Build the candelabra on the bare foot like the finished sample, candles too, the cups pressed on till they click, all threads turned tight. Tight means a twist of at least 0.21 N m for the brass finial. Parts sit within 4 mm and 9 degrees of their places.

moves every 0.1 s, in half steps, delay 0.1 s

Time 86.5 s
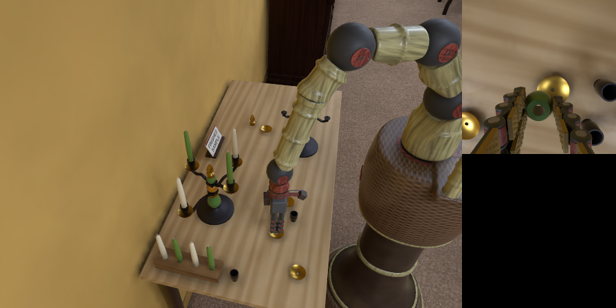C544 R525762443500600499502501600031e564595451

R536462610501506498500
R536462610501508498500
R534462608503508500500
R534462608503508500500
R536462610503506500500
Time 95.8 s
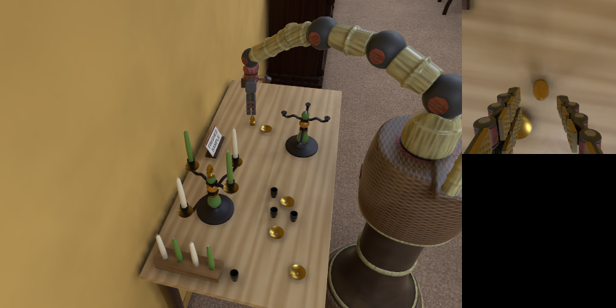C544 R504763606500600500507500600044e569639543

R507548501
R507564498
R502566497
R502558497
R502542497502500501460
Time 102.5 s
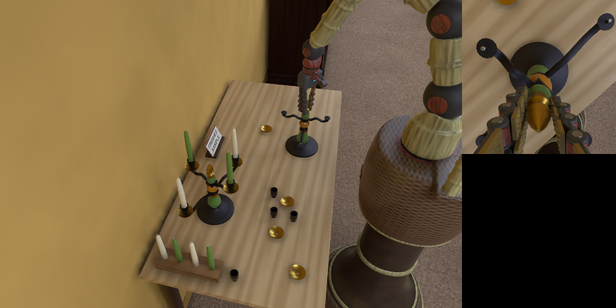C544 R563732562500600500593500538026e602576518

R502496497500606500500
R504496498500606500500
R503496500500606500500
R503496500500606500500
R503496500501606498500
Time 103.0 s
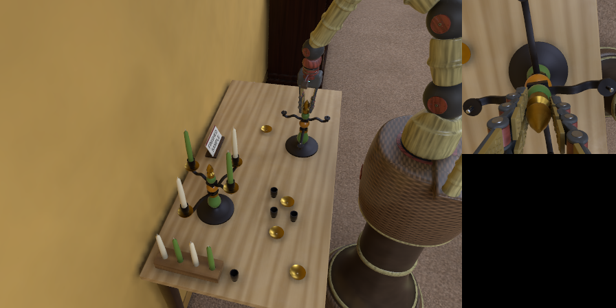C544 R563732562500600499585499447026e602576519

R503496500501606498500
R503496500503606500500
R503496500503606500500
R503496500501606498500
R504496498501606498500
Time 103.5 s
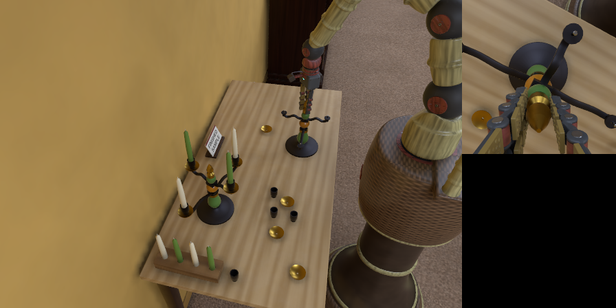C544 R563732562500600499507499400026e602576519

R504496498503606500500
R504498498501598498514
R504498498501564498500
hold
hold
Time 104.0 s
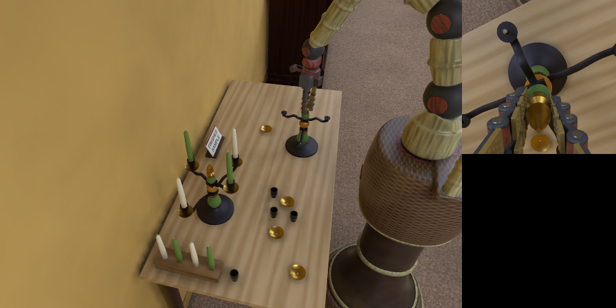C544 R563732562500600499436499423027e602576519

hold
R501496498
hold
hold
hold
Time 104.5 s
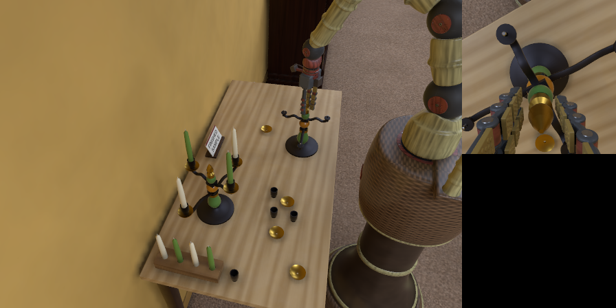C544 R564732563501600499437500423040e602576519

R502496497500456500500
R502496497500412500500
R500496497500392500500
R500496497500392500500
R502498497499390502500
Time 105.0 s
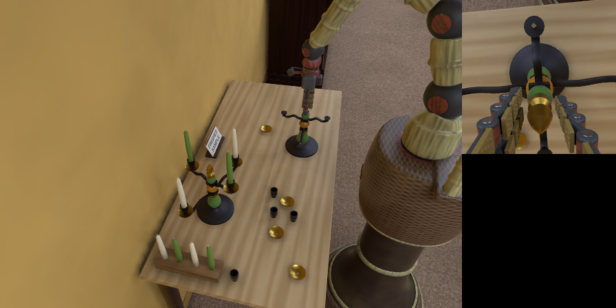C544 R563732563501600500490500400040e601576518

R502498497499390502500
R502496497500390500500
R501496498502390501500
R501496498500390500500
R502496497500390500500
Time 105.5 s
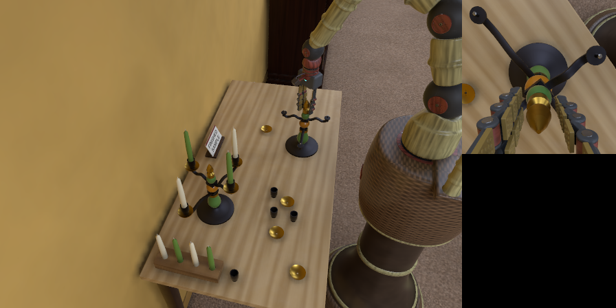C544 R564732563500600500577500437040e602576518

R500496497500390500500
R502498497500390500500
R501496498500390500500
R501496498500390500500
R501496498500390500500
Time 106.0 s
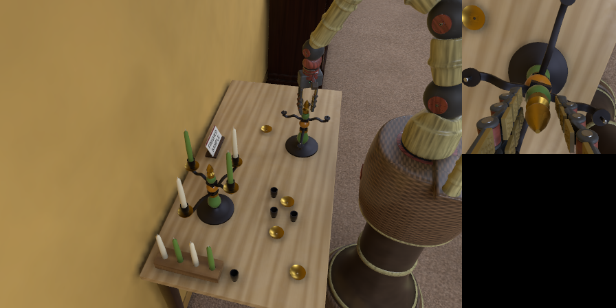C544 R564732563500600500596500529040e602576518

R502498497500390500500
R502496497500390500500
R501496496500390500500
R500496497500390500500
R500498497500390500500
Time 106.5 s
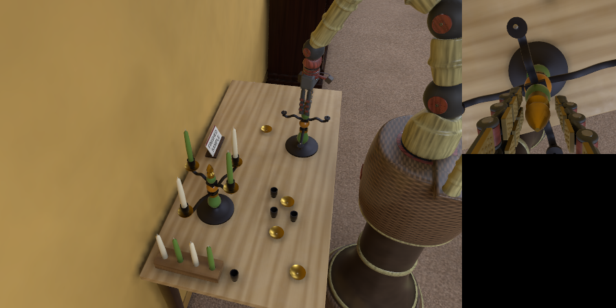C544 R564732562500600500528500596040e602576518

R501496498500390500500
R502496497500390500500
R502496497500390500500
R502498497500390500500
R501496498500390500500
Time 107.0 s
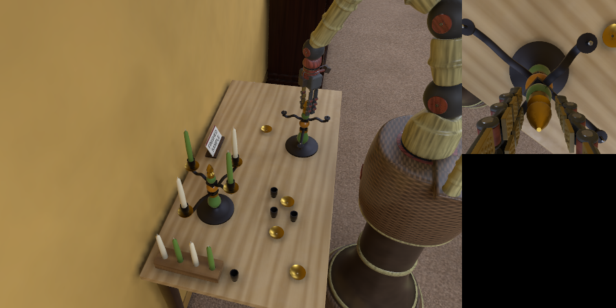C544 R564732563500600500436500577040e602576518

R500496497500390500500
R500496497500390500500
R501498496500390500500
R502498497499390502500
R502496497499396502500
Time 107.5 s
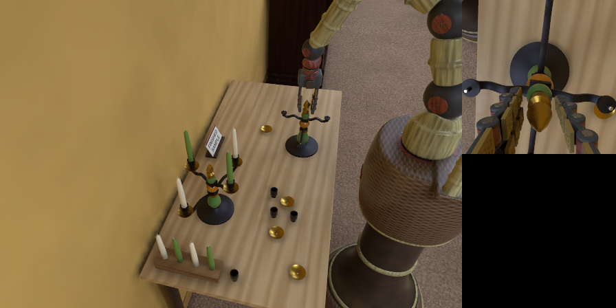C544 R563732562501600500401501489040e602576519

R501496498500434500500
R501496498500474500500
Re484492513
R502496497500500500460
hold
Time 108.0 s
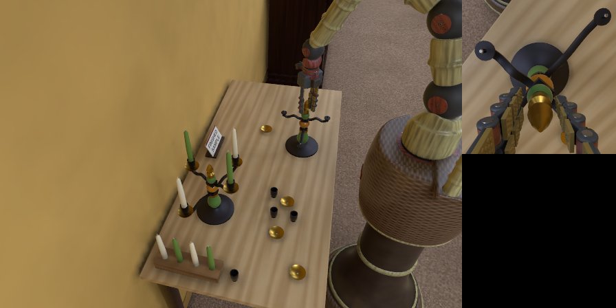C544 R564732563500600499413500451040e601576519

hold
hold
hold
hold
hold
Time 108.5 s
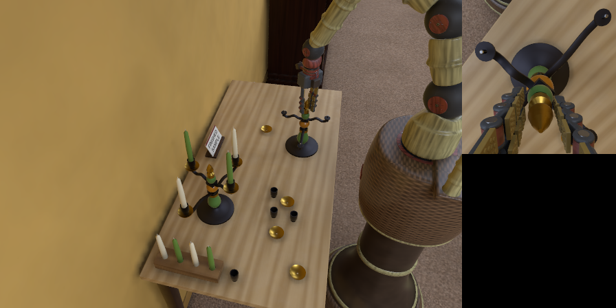C544 R564732562501600499413500451028e601576519

hold
hold
hold
hold
hold
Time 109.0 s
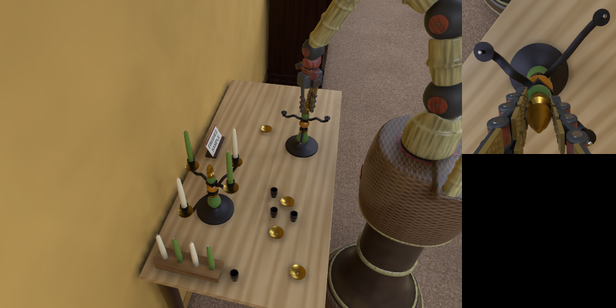C544 R563732562501600499413500451025e601576519

R503496500502544501500
R503496500502588501500
R503496500501610498500
R503496500501610498500
R504496498501610498500
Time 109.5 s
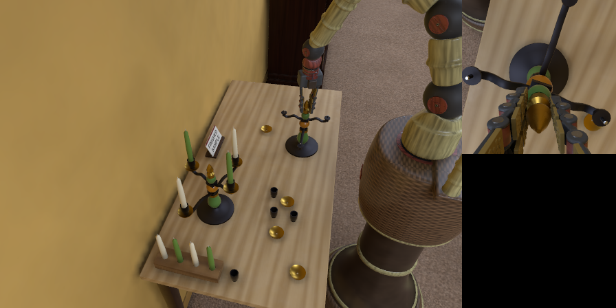C544 R563732562500600499400500508025e601576519

R504496498501612498500
R504496498501612498500
R506496499501612498500
R506496499501612498500
R504496498501612498500
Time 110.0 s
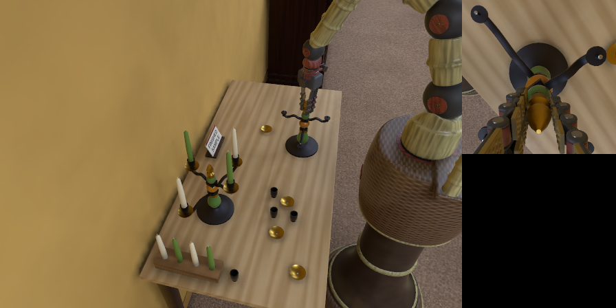C544 R563732562499600500460500592025e602575519

R504498498501612498500
R504498498500612497500
R504498498500610497500
R504498498500610500500
R505498497500612500500
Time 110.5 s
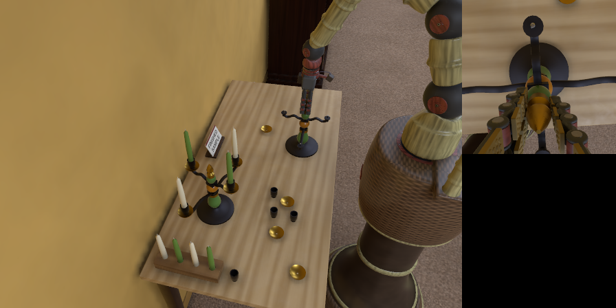C544 R563732563500600500545500589025e602576519

R505498497500612500500
R505498497498612499500
R504498498498612499500
R502498497500612500500
R502498497500610500500
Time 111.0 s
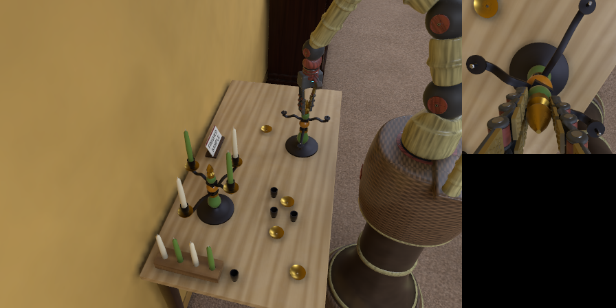C544 R563732563500600500599500511025e601576519

R502498497498610499500
R502498497500610500500
R502498497500610500500
R502498497500610500500
R502498497500612500500
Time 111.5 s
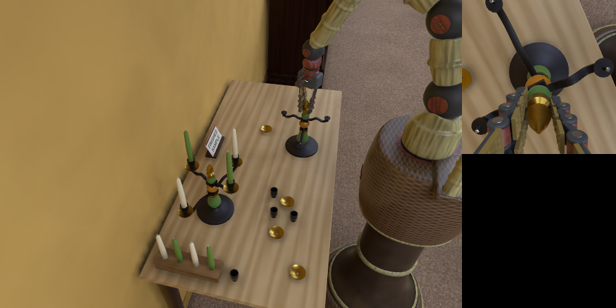C544 R563732563500600500564500423025e601576519

R502498497500612500500
R501498498500610500500
R501498498500610500500
R501498498500610500500
R503498500500602500514
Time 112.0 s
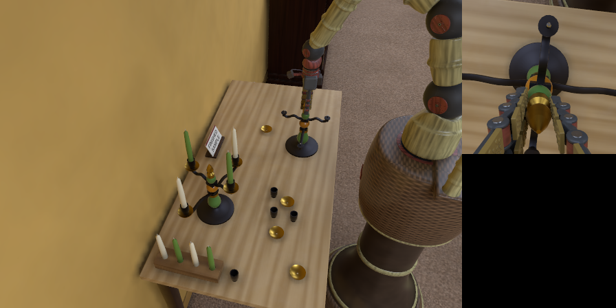C544 R563733562500600500471500404025e601576519

R503498500500566500500
R503498500500528500500
hold
hold
hold
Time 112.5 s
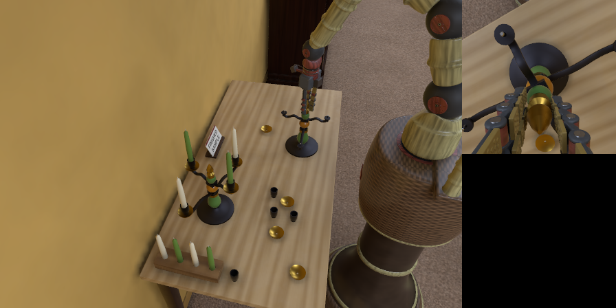C544 R564733563500600499436500423036e601576519

hold
hold
hold
hold
R500496497
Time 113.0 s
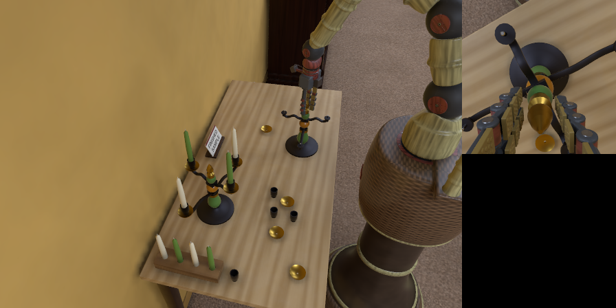C544 R563733563500600500436500423039e601576519

hold
hold
hold
R502496497500456500500
R502496497500412500500
R501498498500390500500
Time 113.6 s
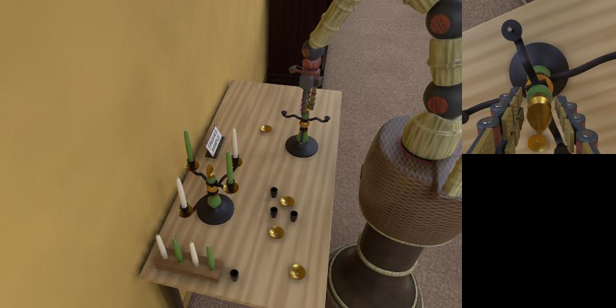C544 R563733563501600500471500404039e601576519

R501498498500390500500
R501496498500390500500
R502496497500390500500
R501496496500390500500
R501496496500390500500
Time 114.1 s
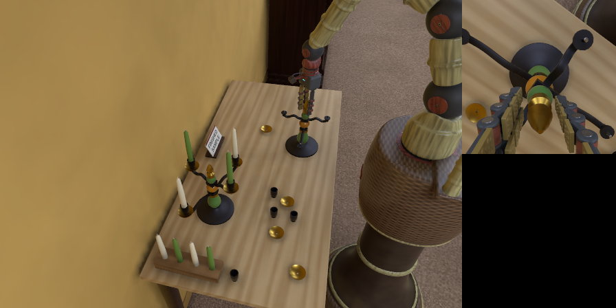C544 R563733563501600500556500417039e601576519

R501496498500390500500
R501498498500390500500
R501498498500390500500
R502496497500390500500
R502496497500390500500
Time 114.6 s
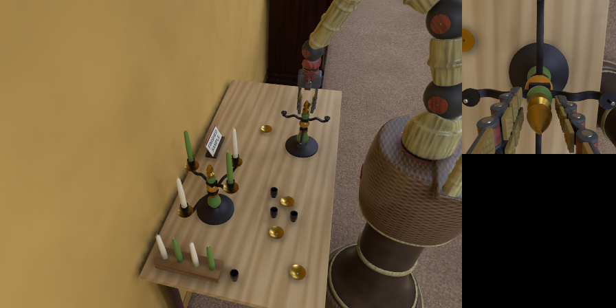C544 R563733563500600500600500501039e601576519

R502496497500390500500
R501496498500390500500
R501496498500390500500
R501496498500390500500
R501498496500390500500
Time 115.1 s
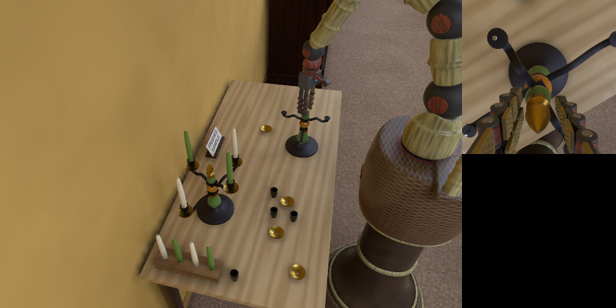C544 R563733563500600500555500584039e602576519

R501496496500390500500
R501496496500388500500
R501496498500388500500
R501498498500390500500
R501498498500390500500
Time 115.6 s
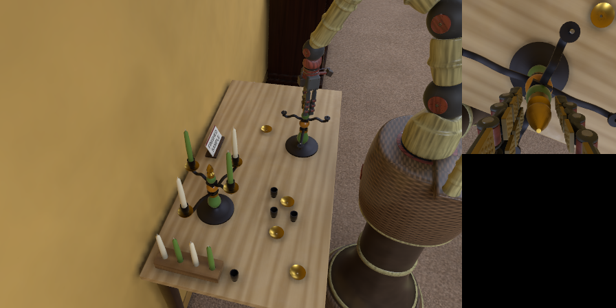C544 R563733563500600500460500592039e602576519

R502496497500390500500
R502496497500390500500
R501496496500390500500
R500496497500390500500
R500496497500390500500
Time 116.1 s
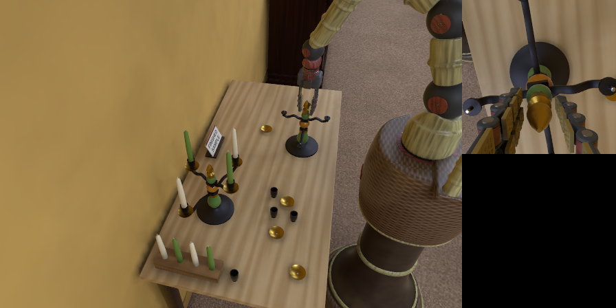C544 R563733563501600499402501518039e601576519

R502498497500390500500
R502498497499398502500
R502496497499434502500
R501496498502474501500
hold
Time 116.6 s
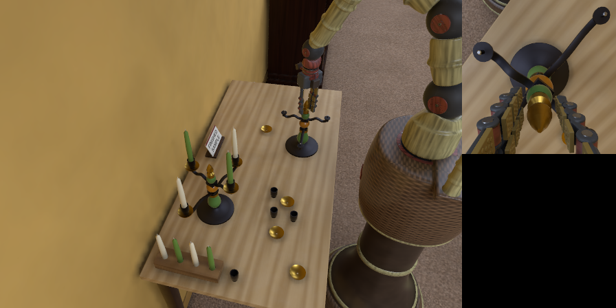C544 R563733563500600499413500451039e601576519

R501496496500500500460
hold
hold
hold
hold
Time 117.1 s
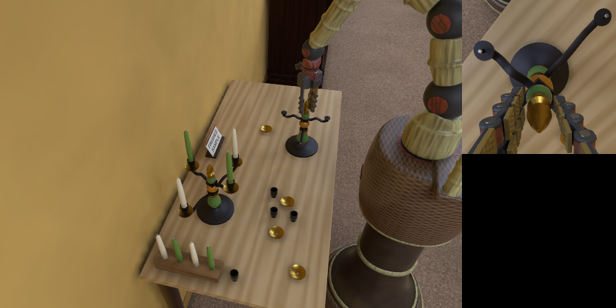C544 R563733563500600499413500451029e601576519

hold
hold
hold
hold
hold
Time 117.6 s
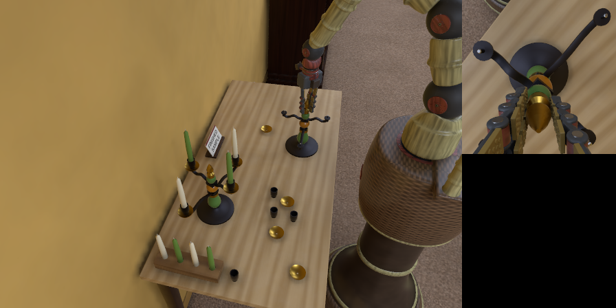C544 R563733562500600499413500451026e602576519

R504498498501544498500
R504498498501588498500
R504498498501610498500
R504498498501610498500
R504498498501610498500
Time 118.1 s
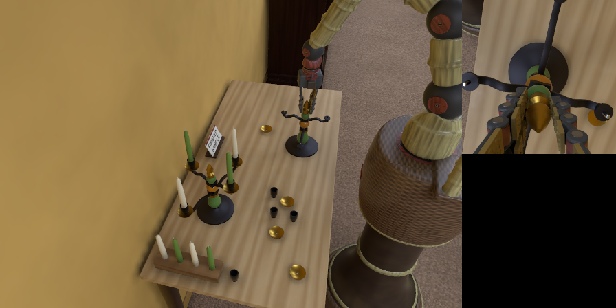C544 R563733563499600499401500517026e602576519

R502498497501612498500
R502498497500612497500
R502498497498612499500
R502498497498610499500
R502498497498610499500
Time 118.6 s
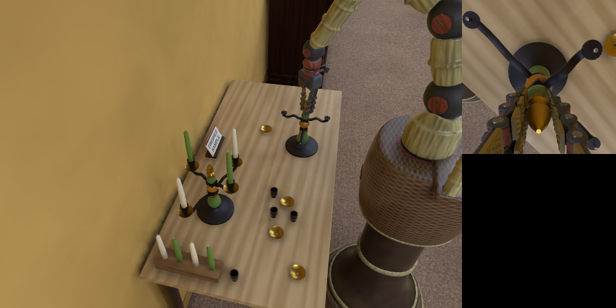C544 R563733563500600500460500592026e602576519

R502498497498610499500
R502498497498612499500
R502498497498612499500
R501498498500610500500
R501498498499610502500
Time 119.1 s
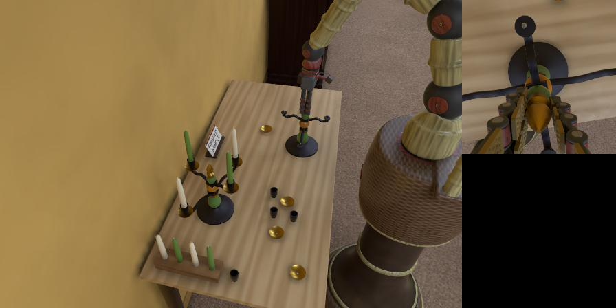C544 R563733563501600500562499578025e601576518

R501498498499610502500
R501498498500610500500
R501498498500610500500
R501498498502612501500
R501498498502612501500
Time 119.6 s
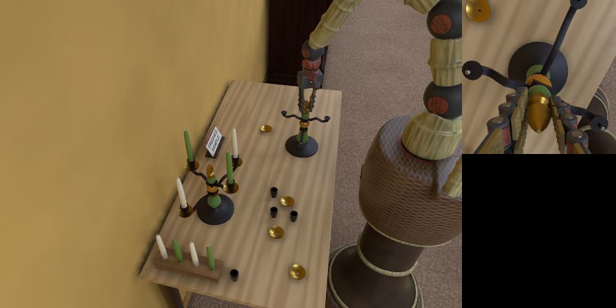C544 R563733562501600500600499501025e601577519

R501498498502610501500
R501498498502610501500
R501498498502610501500
R501498498502610501500
R501498498502610501500
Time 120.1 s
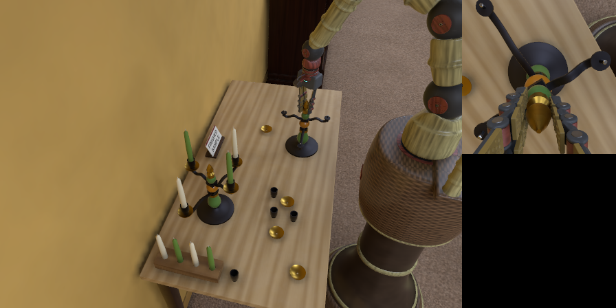C544 R563733562501600499556499417025e601577519

R501498498503610500500
R503498500503610500500
R503498500501610498500
R503498500501610498500
R503498500503604500514
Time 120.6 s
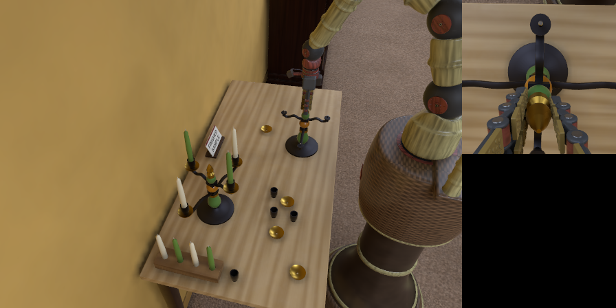C544 R563733562500600499462499407025e602577519

R503498500503568500500
hold
R503498500501504498500
hold
hold
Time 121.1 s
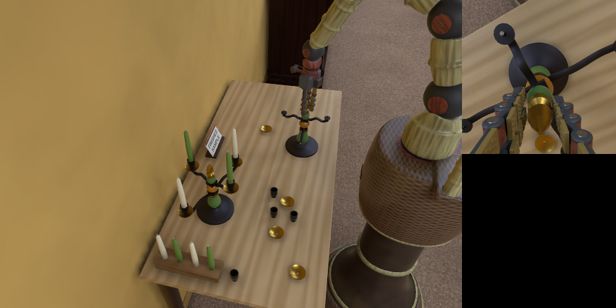C544 R564733563500600499436500423040e602577519

hold
hold
R501496496500456500500
R501496496500412500500
R501496498500390500500
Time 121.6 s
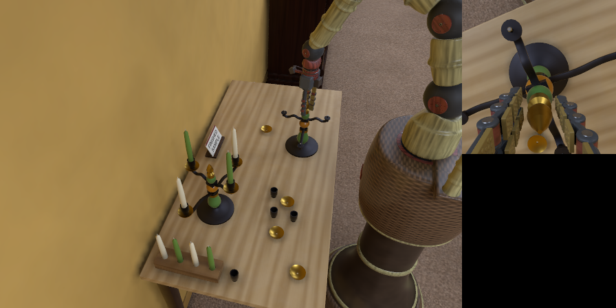C544 R563733562501600499471500404040e601577519

R501496498500390500500
R501496498500390500500
R502496497500390500500
R502496497499390502500
R502496497499390502500
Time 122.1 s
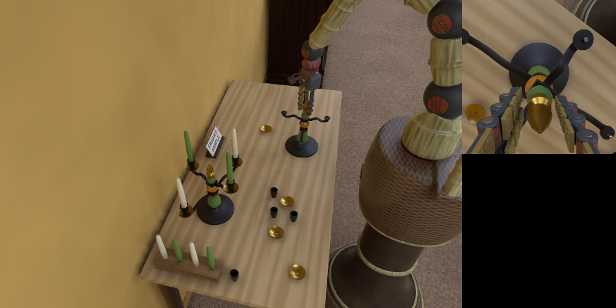C544 R563733563501600500556499417040e601577519

R501496498500390500500
R501496498500390500500
R500496497500390500500
R502496497500390500500
R502496497500390500500
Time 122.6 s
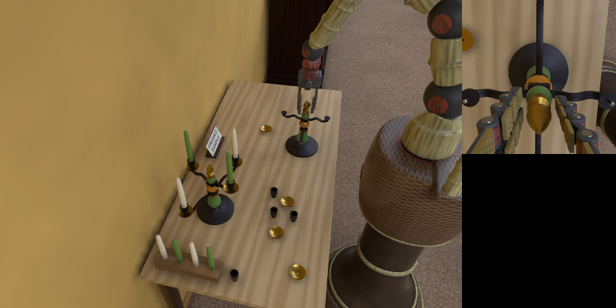C544 R563733563501600500600499501040e602577518

R501496498500390500500
R501496498499390502500
R500496497499390502500
R501496498500390500500
R501496496500390500500
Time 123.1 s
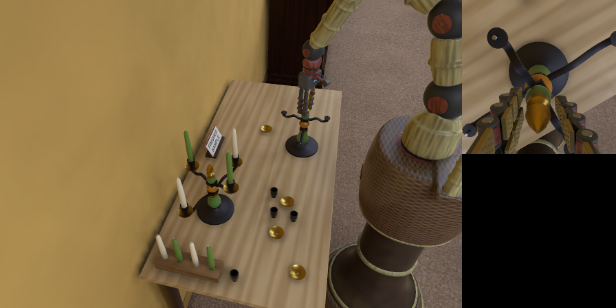C544 R563733563500600500546500589040e602577519

R501498496500390500500
R502498497502390501500
R501496498502390501500
R501496498500390500500
R500496497500390500500
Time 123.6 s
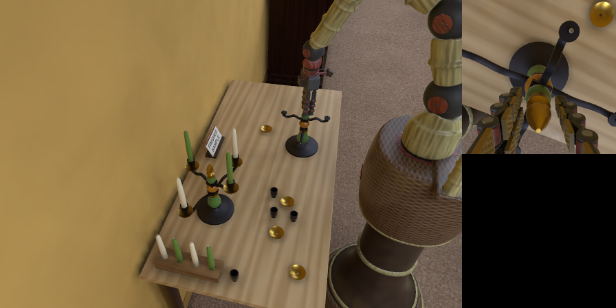C544 R563733563500600500461500592040e602577518

R501496496500390500500
R502496497500390500500
R502496497500390500500
R501496498500390500500
R501496498500390500500
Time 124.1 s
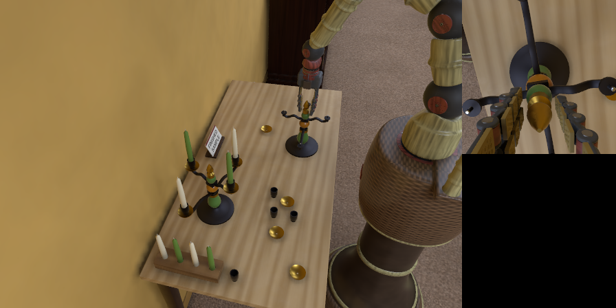C544 R563733563500600500402501518040e602577518

R501496498500390500500
R501496496500398500500
R501496496500434500500
R502496497500474500500
hold
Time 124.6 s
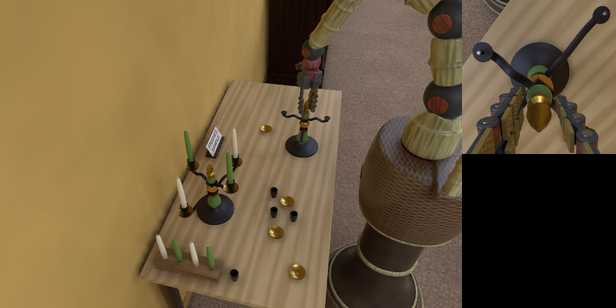C544 R563733562501600500413501451040e602577518

R501498498499500502460
hold
hold
hold
hold
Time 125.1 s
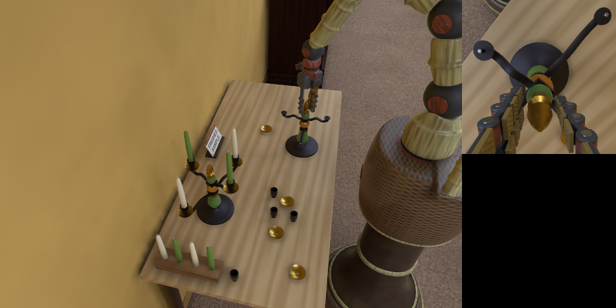C544 R563733563500600499413500451033e602577519

hold
hold
hold
hold
hold
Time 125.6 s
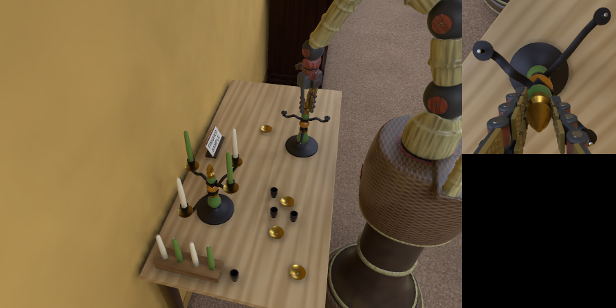C544 R563733563500600499413500451025e602577519

hold
hold
R502496497501544498500
R502496497501588498500
R502496497501610498500
R502496497500610500500
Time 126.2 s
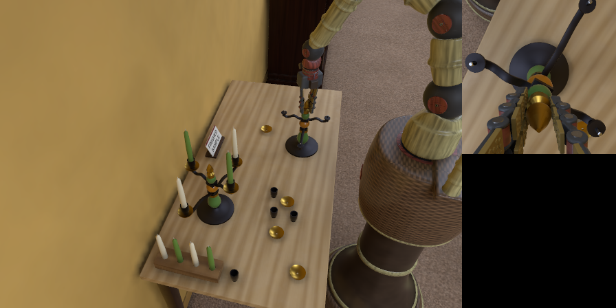C544 R563733563500600499401500489025e602577519

R502496497500610500500
R502496497500610500500
R502496497501610498500
R501496498501610498500
R501496498500610500500
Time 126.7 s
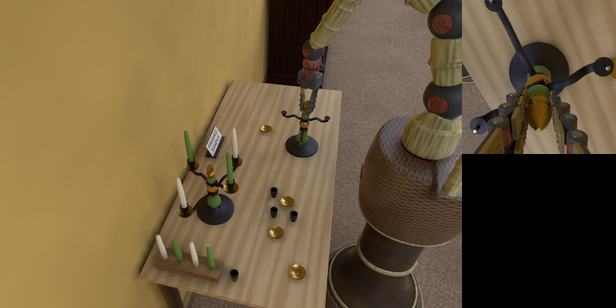C544 R563733563500600500443500582025e602577518

R501496498500610500500
R501496498500610500500
R501496498500610500500
R501496498500610500500
R501496498501612498500
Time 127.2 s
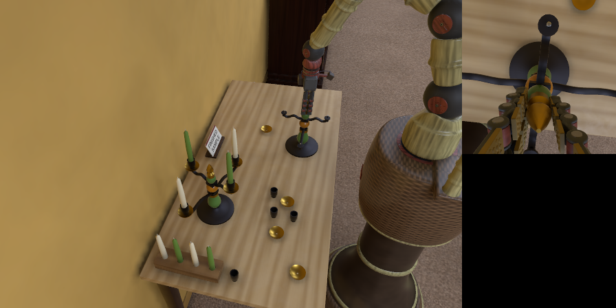C544 R563733562500600500537500593025e602577519

R501496498501612498500
R501496498501610498500
R501496498501610498500
R501496498501610498500
R501496498501610498500
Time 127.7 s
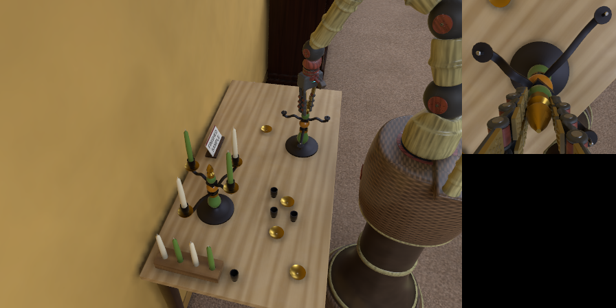C544 R563733562500600500596500529025e602577518

R503496500501610498500
R503496500501610498500
R503496500501610498500
R503496500500610497500
R503496500500610497500
